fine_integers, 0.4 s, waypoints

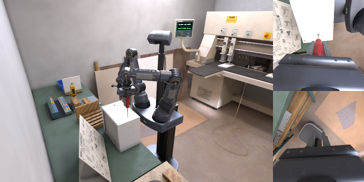R 153 -418 80, -1 1 -100, -70 -71 0, 24. L 411 158 368, 0 0 -100, -97 23 0, 27. Base. Camera 921 1025 946, -51 -75 -43, -83 56 -1
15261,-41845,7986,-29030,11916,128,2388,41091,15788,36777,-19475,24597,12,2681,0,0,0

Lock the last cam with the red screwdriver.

15298,-41843,7996,-29030,11917,133,2388,41024,14690,39327,-22213,22194,35,0,-3,4,0
